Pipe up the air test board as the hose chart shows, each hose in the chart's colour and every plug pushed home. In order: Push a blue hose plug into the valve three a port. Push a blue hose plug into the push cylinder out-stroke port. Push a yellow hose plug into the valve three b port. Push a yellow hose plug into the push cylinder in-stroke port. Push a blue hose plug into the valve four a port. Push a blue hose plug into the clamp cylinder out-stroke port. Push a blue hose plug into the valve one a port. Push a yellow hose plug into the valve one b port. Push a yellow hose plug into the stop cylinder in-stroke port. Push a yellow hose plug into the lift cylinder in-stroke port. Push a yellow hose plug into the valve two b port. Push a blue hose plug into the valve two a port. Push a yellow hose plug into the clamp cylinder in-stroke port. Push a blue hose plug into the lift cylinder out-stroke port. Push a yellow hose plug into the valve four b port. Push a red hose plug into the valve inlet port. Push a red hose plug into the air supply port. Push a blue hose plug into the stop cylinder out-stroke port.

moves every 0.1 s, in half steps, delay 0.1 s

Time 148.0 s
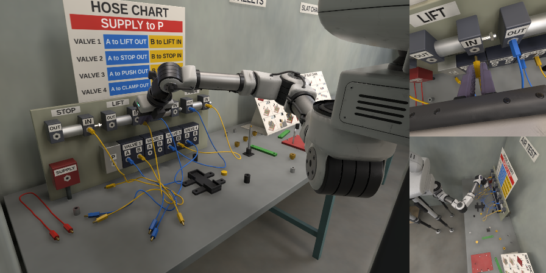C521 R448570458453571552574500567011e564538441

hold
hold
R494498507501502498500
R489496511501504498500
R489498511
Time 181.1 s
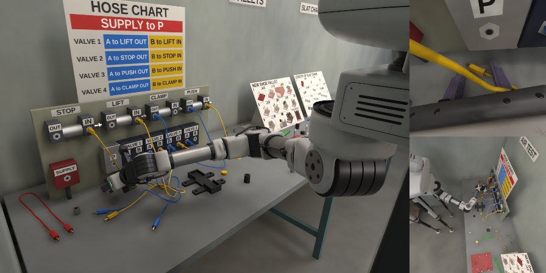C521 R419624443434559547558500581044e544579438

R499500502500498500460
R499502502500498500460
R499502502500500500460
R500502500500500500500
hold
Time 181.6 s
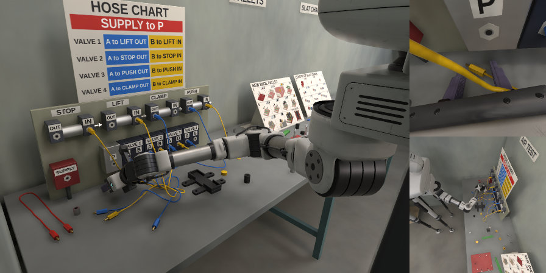C521 R419625443434559547558500582044e545579438

R500500500500500500467
hold
hold
hold
hold
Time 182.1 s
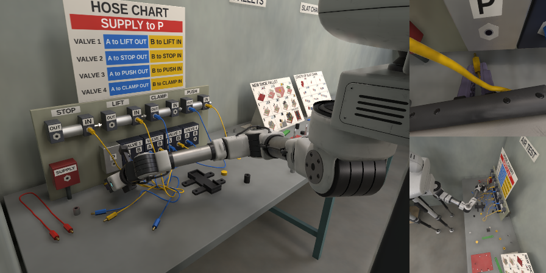C521 R419624443434559547558500582011e545579438

hold
R500502500500500500510
hold
hold
hold
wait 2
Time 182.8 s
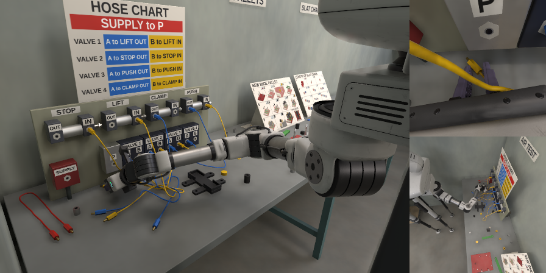C521 R419625443434558547558500582021e545579438

R497500503
R490500506
R488498507
R491498504
hold
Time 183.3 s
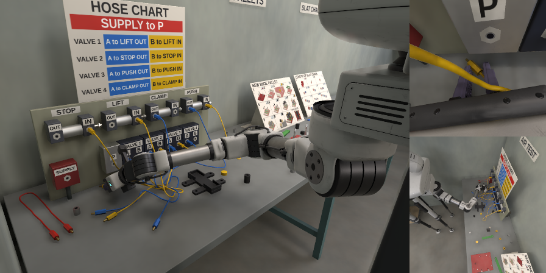C521 R418625444434559547558500582021e543579437

hold
hold
R500500500500500500519
hold
hold
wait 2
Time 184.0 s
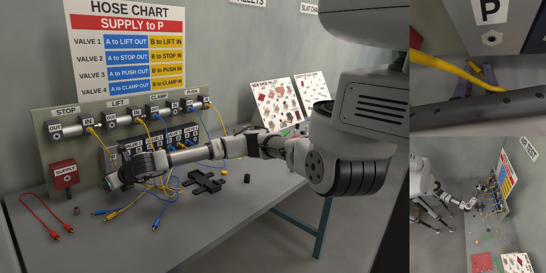C521 R417624444434558547558500582021e543579437

hold
R498502501
R491502502500506500500
R487500501500510500500
R484500500500512500500
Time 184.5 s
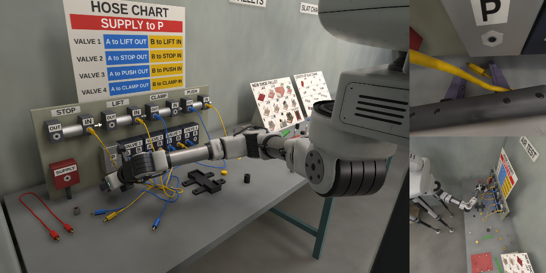C521 R416625445435558548559500581040e542579437

R487500501500510500500
R494500500
hold
hold
hold
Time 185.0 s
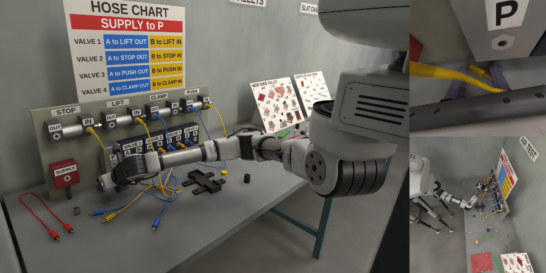C521 R414624445438558552564500577040e538580436

R498500501
R496500501500500500460
R496500501
hold
hold
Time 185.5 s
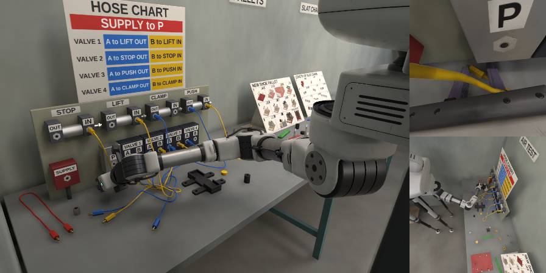C521 R413624445438558552564500577025e537580435

hold
hold
hold
hold
hold
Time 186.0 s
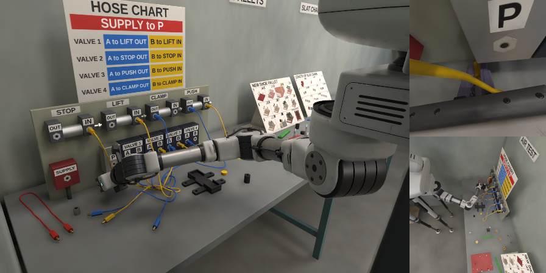C521 R413624445438558552564500577011e537580435

hold
R508490492e505492504
R519478482e512486508
R535464464500502500500e520486510
R546454446e520484510
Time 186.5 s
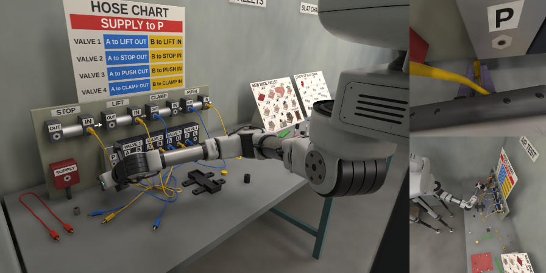C521 R416621442438558552564500577011e538579436

R551446425501504498500e512482508
R555438411501508498500e499484504
R557434406500510500500e485482500
R556430409500508500500
R561424419501508498500e482458505
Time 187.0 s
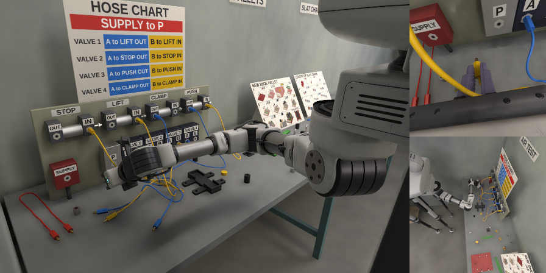C521 R430606421440558555568501573011e541575438

R569418430501508498500e481408509
R577414446501508498500
R582410464499506498500
R582414481499506498500e542348507
R575422489500506500500e549344503
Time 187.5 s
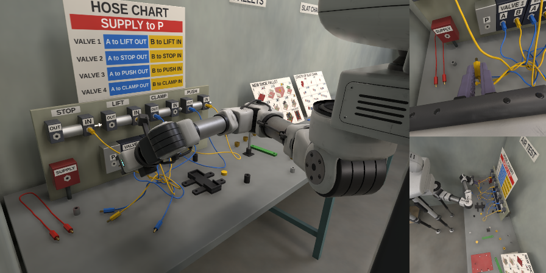C521 R449584407444559558572501569011e540559440

R562438492e543388493
R539462494e533436492
R515482500e515460492
R504494499
hold
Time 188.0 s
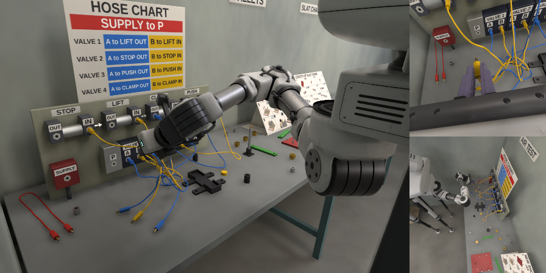C521 R460573405445558560574500568011e550533439

hold
hold
hold
hold
R507496512500502500500
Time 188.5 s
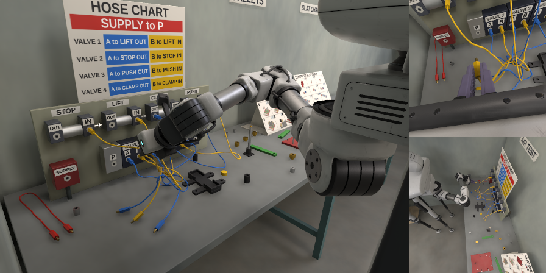C521 R460573405445558560574500568011e550533439

R515492529
R527486555501500502500
R537480578503500503500
R544476597505500504500
R546474606505500505500
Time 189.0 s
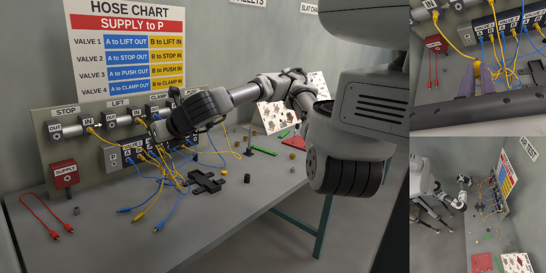C521 R467569421445556561574500567011e571535440

R546476612505500505500e630522477
R544478613505502505500e619518472
R541480615505502505500
R537486616505500505500
R532492619505500504500
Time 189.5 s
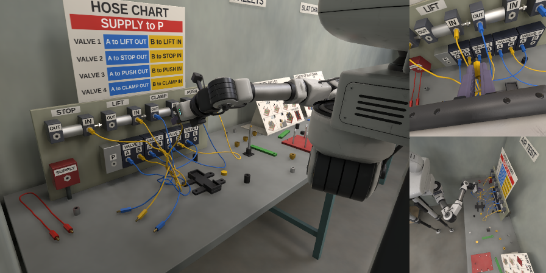C521 R478564448443552564575500567011e596540435

R528498619505502504500e549524480
R520508615
R510520606501500502500
R491526587
R474526565
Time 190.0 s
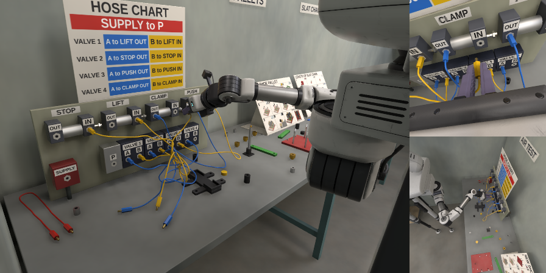C521 R484566478442549565575500566011e607547431

R470520542e471510517
R476514527e476502512
R488508513
hold
hold
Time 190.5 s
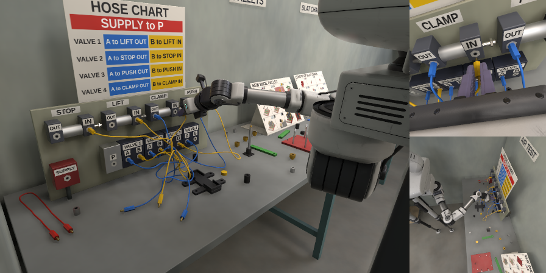C521 R478570486442549565575500566011e601550434

hold
R495500505502500501500
R490500508
R489500509
R492498508
